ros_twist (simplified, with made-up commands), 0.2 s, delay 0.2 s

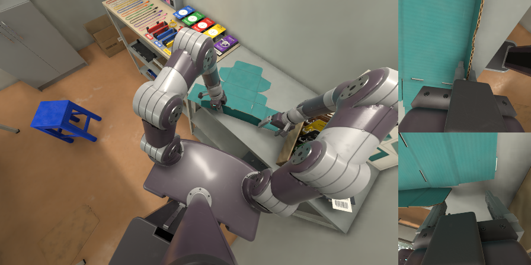R 396 -216 46, -5 21 -98, -1 -98 -21, 94. L 419 63 25, 1 -34 -94, -100 0 -1, 7. Base. Camera -7 21 711, 33 14 -93, 39 -92 0

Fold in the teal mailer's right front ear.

right_twist: {linear: {x: 0.138, y: 0.121, z: -0.001}, angular: {x: 0.00, y: 0.00, z: 0.00}}
right_gripper: {position: 0.094}
left_twist: {linear: {x: 0.000, y: 0.000, z: 0.000}, angular: {x: 0.00, y: 0.00, z: 0.00}}
left_gripper: {position: 0.000}
cmd_vel: {linear: {x: 0.000, y: 0.000}, angular: {z: 0.00}}
